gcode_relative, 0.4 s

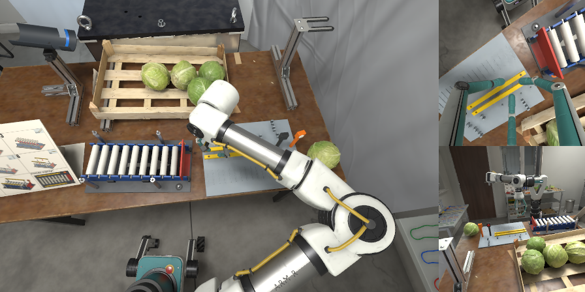R 535 -263 163, 0 1 -100, 82 57 1, 34, tips 0 -24 199, 21 12 200, -20 12 200. Base. Camera 227 -263 868, 41 -2 -91, 3 -100 3

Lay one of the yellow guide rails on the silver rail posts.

G91 G1 X29.4 Y-62.8 Z-50.3 A-0.7 B0.0 C-14.2 S34.4
